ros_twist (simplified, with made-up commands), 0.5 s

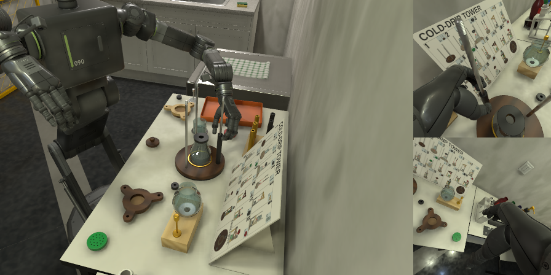R 398 -269 409, 0 0 -100, 97 26 0, 96, tips 15 -12 123, 21 106 124, 4 106 125, -13 107 122, -28 104 102. L 513 214 161, -2 -45 -89, -100 6 -1, 35, tips 14 -23 124, 23 -72 125, 6 -73 125, -10 -40 66, -21 -39 60. Base. Camera 1048 -465 803, -52 60 -61, 73 68 4

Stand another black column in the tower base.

right_twist: {linear: {x: 0.000, y: -0.001, z: 0.000}, angular: {x: 0.00, y: 0.00, z: 0.00}}
right_gripper: {position: 0.096}
right_thumb: {thumb_x: 0.000, thumb_y: 0.000, thumb_z: 0.000}
right_index: {index_x: 0.000, index_y: 0.000, index_z: 0.000}
right_middle: {middle_x: 0.000, middle_y: 0.000, middle_z: 0.000}
right_ring: {ring_x: 0.000, ring_y: 0.000, ring_z: 0.000}
right_little: {little_x: 0.000, little_y: 0.000, little_z: 0.000}
left_twist: {linear: {x: 0.025, y: 0.106, z: 0.040}, angular: {x: -0.04, y: 0.00, z: 0.02}}
left_gripper: {position: 0.036}
left_thumb: {thumb_x: 0.000, thumb_y: 0.000, thumb_z: 0.000}
left_index: {index_x: 0.000, index_y: 0.000, index_z: 0.000}
left_middle: {middle_x: 0.000, middle_y: 0.000, middle_z: 0.000}
left_ring: {ring_x: 0.000, ring_y: 0.000, ring_z: 0.000}
left_little: {little_x: 0.000, little_y: 0.000, little_z: 0.000}
cmd_vel: {linear: {x: 0.000, y: 0.000}, angular: {z: 0.000}}
